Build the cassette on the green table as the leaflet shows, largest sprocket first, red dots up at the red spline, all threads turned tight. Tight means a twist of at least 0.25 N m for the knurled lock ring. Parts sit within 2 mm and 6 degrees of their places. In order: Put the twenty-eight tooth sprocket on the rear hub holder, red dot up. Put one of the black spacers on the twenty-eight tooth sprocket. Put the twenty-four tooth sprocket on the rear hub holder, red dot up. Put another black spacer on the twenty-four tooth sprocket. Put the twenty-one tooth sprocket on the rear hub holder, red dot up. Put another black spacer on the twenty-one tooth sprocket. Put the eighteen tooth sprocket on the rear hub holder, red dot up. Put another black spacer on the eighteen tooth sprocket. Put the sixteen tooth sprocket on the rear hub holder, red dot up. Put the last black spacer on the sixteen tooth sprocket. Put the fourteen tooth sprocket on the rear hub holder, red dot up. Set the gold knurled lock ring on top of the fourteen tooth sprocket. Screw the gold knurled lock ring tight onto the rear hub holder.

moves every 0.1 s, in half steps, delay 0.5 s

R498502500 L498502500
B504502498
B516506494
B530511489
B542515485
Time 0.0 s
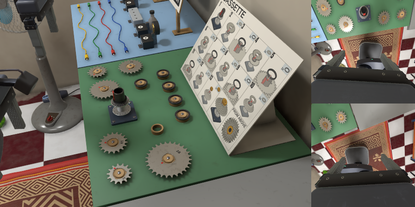C540 R426608349500600500500500400110e356553315 L424600435500600500499500400110e351552463

B550518481
B551518481
B546517483
B536514486
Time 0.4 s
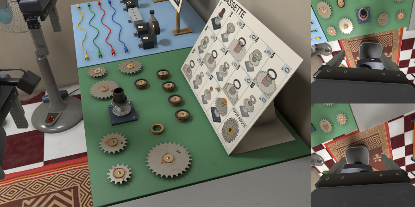C540 R430607350501600500499500400110e358553316 L428600435500600500498500400110e355552464

B524509490
hold
hold
hold
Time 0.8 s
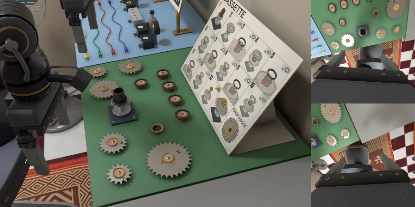C540 R450608351500600500493500400110e375553321 L453601437500600500493500400110e379552469

hold
hold
hold
hold
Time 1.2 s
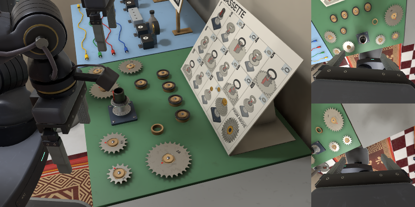C540 R457608352500600500491500400110e383553323 L462601437500600500491500400110e392552472

R488502477 L511516487500494502500
R476502450 L527532472499486506500
R467500423 L540546457501480510500
R460500406 L549558448501476510500
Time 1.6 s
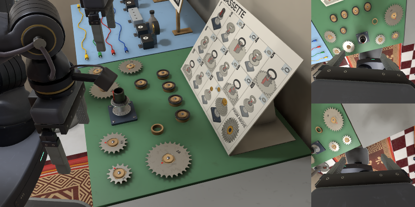C540 R457608351500600500491500400110e383553324 L462601437500600500491500400110e392552471

R459502402 L551564444499474510500
R458502406 L551564444497472512500
R463500420 L553564445497472512500
R471500439 L553566445497472510500
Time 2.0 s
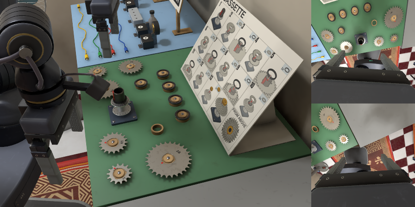C540 R453608344500600500491500400110e380552322 L466605433497600500498500400110e396552469

R483500468 L551566446497472510500
L551568446495472510500
R498502500 L553570447495474510500
L551570446495474510500
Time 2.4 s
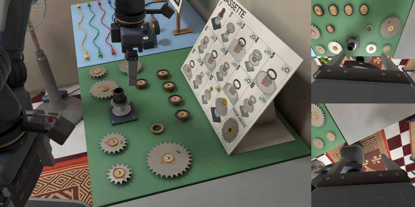C540 R445608323500600500491500400110e368552320 L477618421487599498518500402110e413556459

L549572448493472509500
L547572452493472509500
L542578456493474509500
L533574465493476507500
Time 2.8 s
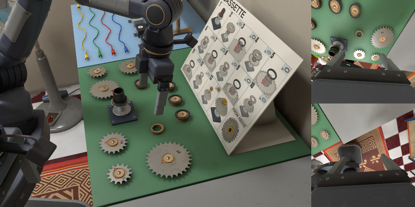C540 R442608317500600500491500400110e364552320 L489633409480598492538500407110e429566449

L518552482494484503500
L505530494
L500514500
hold
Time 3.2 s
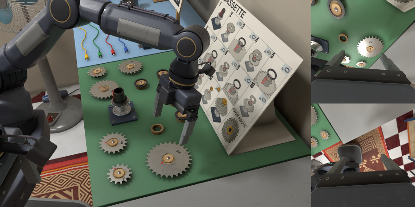C540 R442608317500600500491500400110e364552320 L500648397474595484556501417110e442580440

L498500502500498500500
hold
hold
hold
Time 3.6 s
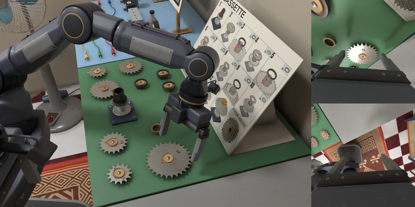C540 R442608317500600500491500400110e364552320 L504658393473594478564500423110e448590437

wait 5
R496502504 L498502502
hold
hold
hold
L498516502
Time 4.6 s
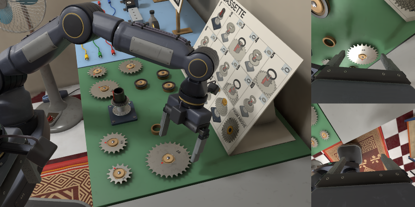C540 R442608317500600500491500400110e364552320 L504658393474594478564500423110e448590437

L498530502
L498534502500502500500
L496528500
L496516500
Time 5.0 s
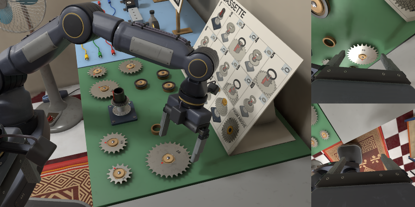C540 R442608317500600500491500400110e364552320 L504658393474594478564500423110e448590437

L498506502
hold
L498500502500500500493
hold
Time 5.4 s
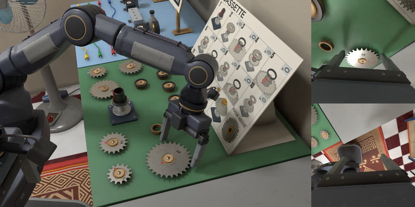C540 R442608317500600500491500400110e364552320 L504664394473594478564500423110e449591437

hold
hold
hold
hold
L498502500
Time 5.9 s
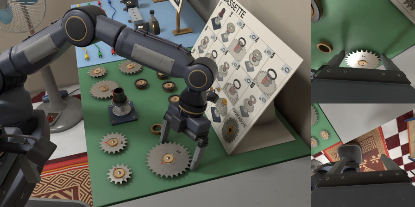C540 R442608317500600500491500400110e364552320 L503665394473594478563500423110e449592437

L494502495
L492500495
L492500497
hold
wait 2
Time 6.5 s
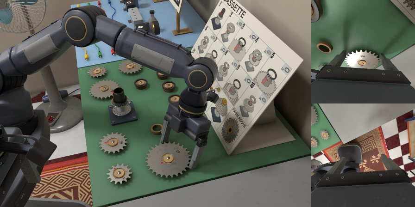C540 R442608317500600500491500400110e364552320 L503665393473594479564500423103e449592437

L498502502500500500460
L498502502500500500460
L498502502500500500460
hold
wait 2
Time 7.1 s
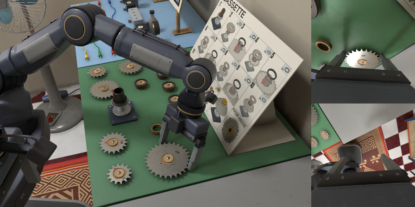C540 R442608317500600500491500400110e364552320 L502665393473594478564500423103e449591437

L498492502
L496478504500502500500
L486460519498508498500
L468444543498514500500
L452438566500518500500
L443444577500520500500
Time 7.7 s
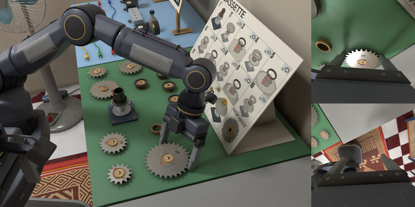C540 R442608317500600500491500400110e364552320 L502665393473594478564500423101e449591437

L440454583500522502500
L440460587500522502500
L440468587500522502500
L438470589500522500500
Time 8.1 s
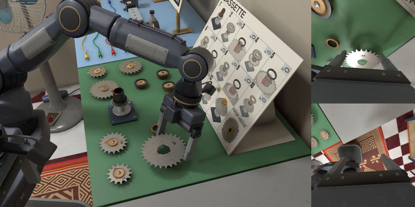C540 R442608317500600500491500400110e364552320 L499658397473594480559500419101e445584440

L436476588500522500500
L436484588502522502500
L449498572502518502500
L468512545500512502500
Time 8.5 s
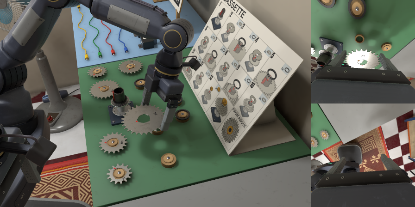C540 R442608317500600500491500400110e364552320 L487647414470594484546499411101e435571453

L484516523
L493510509
hold
hold
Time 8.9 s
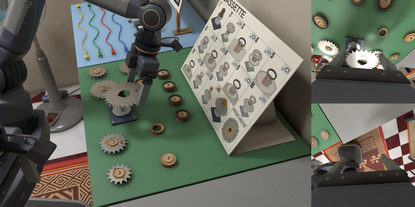C540 R442608317500600500491500400110e364552320 L474642433468594489531500405101e422562464

hold
hold
hold
hold
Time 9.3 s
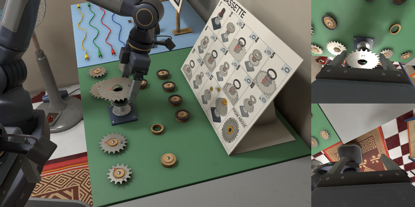C540 R442608317500600500491500400110e364552320 L469644439467594491526500403101e419561467

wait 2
L500506498500502500500
L500510498
L500512498
L498516500
L498520500
L498524500
L498524500
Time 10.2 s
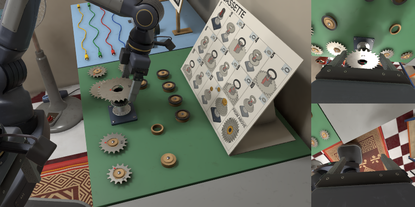C540 R442608317500600500491500400110e364552320 L470645439467594491525500403101e419561467

L498522502
L498518502
L500516500
hold
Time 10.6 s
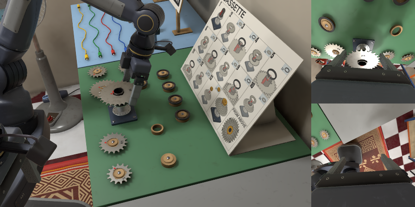C540 R442608317500600500491500400110e364552320 L470648439467594491525500403101e421562466

hold
L498504500500500498510
hold
hold
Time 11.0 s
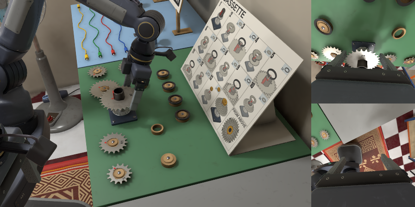C540 R442608317500600500491500400110e364552320 L470653439467594491525500403101e422563466

hold
L500498502
L509484509500500496500
L518470522503500492500
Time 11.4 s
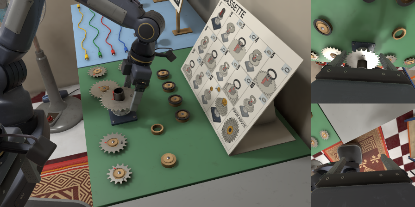C540 R442608317500600500491500400110e364552320 L470653439467594492525500403102e423563466

L521470556503500484500
L518480588506498476460
L509496603506498474460
L504514605507500472460
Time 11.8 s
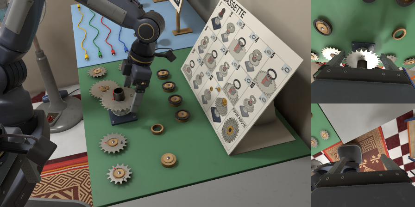C540 R442608317500600500491500400110e364552320 L470653439467594492525500403110e423563466

L502538593509500473500
L501554572508498475500
L500546540505500484460
L499532516503500492500
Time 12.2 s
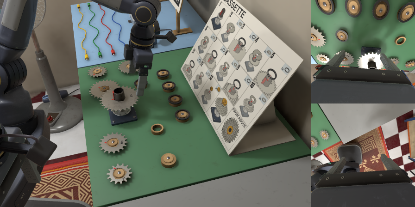C540 R442608317500600500491500400110e364552320 L474647453480598495525500403110e417560470

L500516502
L498506500500500498500
hold
hold
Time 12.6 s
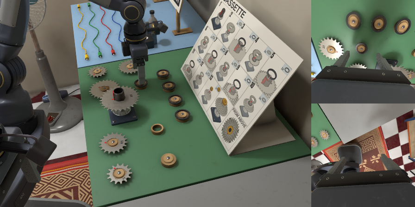C540 R442608318500600500491500400110e364552320 L475656471498600500526500403076e408558475

hold
hold
hold
L502516498
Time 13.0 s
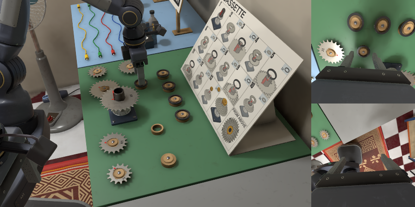C540 R442608318500600500491500400110e364552320 L475658472501600500526500403057e409558476

L504528498500500502500
L504528500
L500516500
L498508500
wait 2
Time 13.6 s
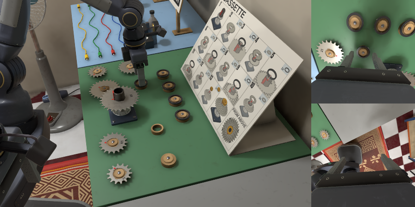C540 R442608318500600500491500400110e364552320 L476660472500600500526500403057e409559476

L498500500500500500460
L498500500500500500460
L498500500500500500460
hold
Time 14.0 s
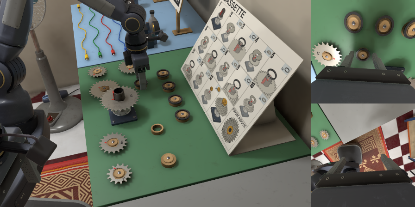C540 R442608318500600500491500400110e364552320 L476663472500600500526500403057e412560476

L498502500500500500460
L498502500500500500490
L498500500500500500490
L498488500500500500490
L498472496
L490452477
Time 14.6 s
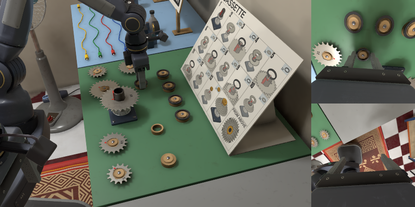C540 R442608318500600500491500400110e364552320 L476663472499600500526500403045e412560476

L482440456
L474436437
L471446427
L467452419
L465460417
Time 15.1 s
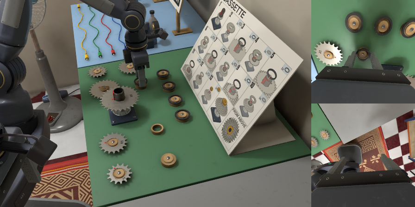C540 R442608318500600500491500400110e364552320 L476660471500600500526500403044e411559475

L466470415
L465484418
L475502441
L486514473
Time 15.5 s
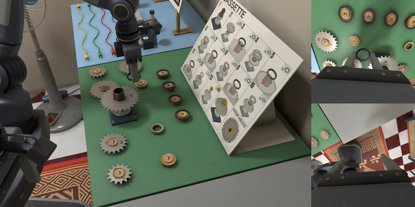C540 R442608318500600500491500400110e364552320 L471647459500600500526500403044e402555473

L495514491
hold
hold
hold
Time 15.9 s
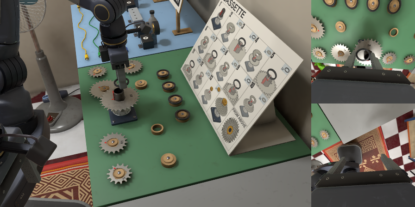C540 R442608317500600500491500400110e364552320 L464640441500600500526501403044e398553471

hold
hold
hold
hold
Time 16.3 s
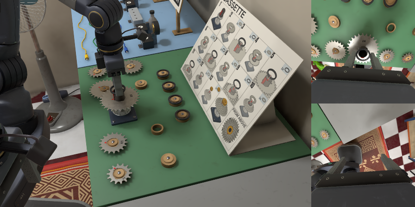C540 R442608317500600500491500400110e364552320 L463642437499600500526500403044e399553470

hold
L500504502
L500508502
L500512502
L500516502
L498520502
L498522500
L498522500
L500522500
L498520502
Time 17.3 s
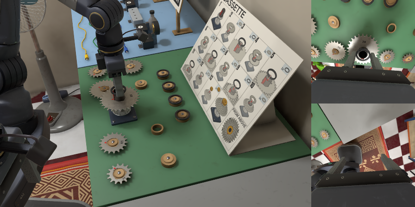C540 R442608317500600500491500400110e364552320 L463643437499600500526500403044e400553470

L500514500
L500508500500500498500
hold
hold
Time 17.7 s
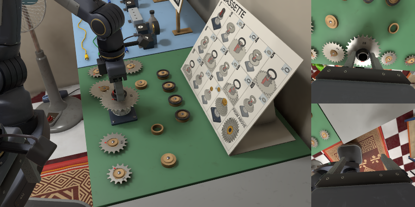C540 R442608317500600500491500400110e364552320 L463648437499600500526500403044e402554469

L498504500500500500510
hold
hold
hold
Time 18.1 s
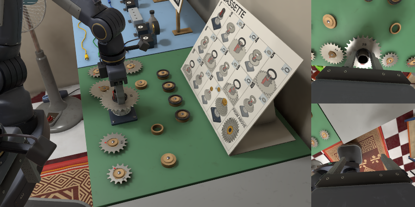C540 R442608317500600500491500400110e364552320 L463650437500600500526500403044e403554469

L498500502500502500540
L498484502500508500540
L498460502500514500540
L493440507500524500527
L489430513500532500500
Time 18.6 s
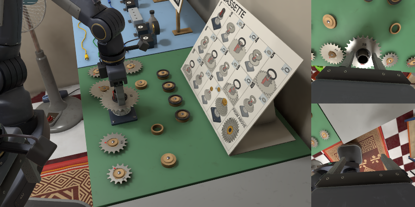C540 R442608317500600500491500400110e364552320 L463650437500600500526500403054e403554469

L484430523500536500500
L479436532500536500500
L472448542500536500500
L467458551500536500500
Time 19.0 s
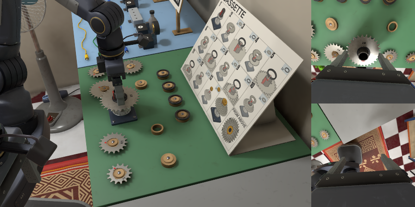C540 R442608317500600500491500400110e364552320 L463645438500600500518500402094e401554470

L462480559500536500500
L460502563500536500500
L460528559500532500500
L465550553500524500500
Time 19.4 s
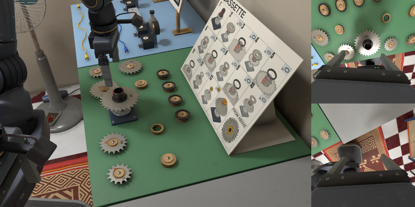C540 R442608317500600500491500400110e364552320 L459630443500600500491500400110e391552474

L470574545502514500500
L474592538
L484600525
L491596513
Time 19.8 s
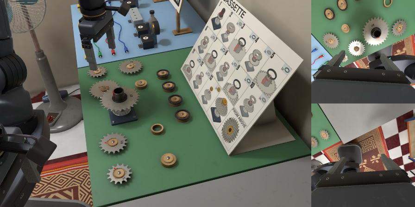C540 R442608318500600500491500400110e364552320 L452627456501600499465500406110e379552478

L493572505
L496548502
L498528500
L498520500
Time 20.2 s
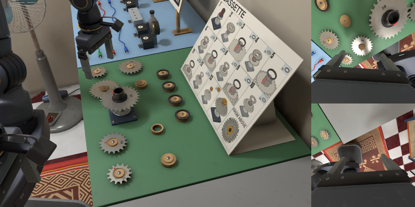C540 R442608318500600500491500400110e364552320 L446644465500600500457500410110e375552478

hold
hold
hold
L500514500498500500500
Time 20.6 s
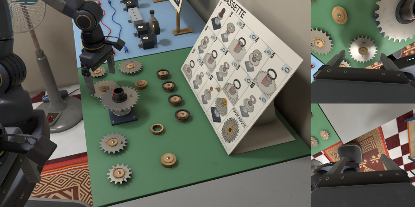C540 R442608318500600500491500400110e364552320 L445657466500600500457500410110e383552477

L502526500
L500526502
L498516502
L498510500
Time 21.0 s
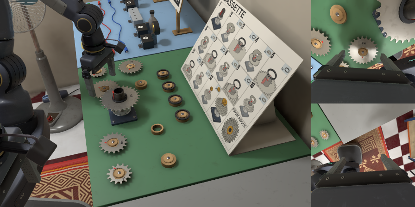C540 R442608318500600500491500400110e364552320 L445659466500600500457500410110e385552477

hold
hold
L498500500500500500460
L498500500500500500460
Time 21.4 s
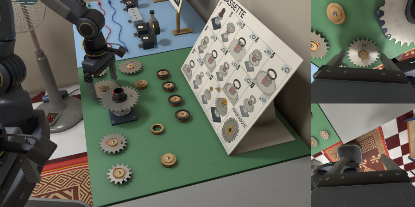C540 R442608318500600500491500400110e364552320 L445663466500600499457499410110e388553477

L498500500500500500460
hold
L498502500500500500490
L498502500500500500490
L498500500500500500490
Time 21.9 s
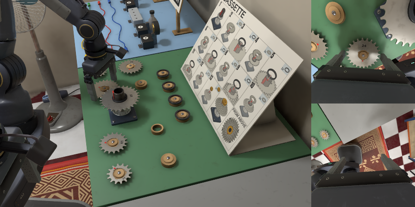C540 R442608318500600500491500400110e364552320 L445664466500600499457499410110e389553477

L498488500500498500500
L500472500500494500500
L502450496500482500500
L507430489500472500500
L512426477500468500500
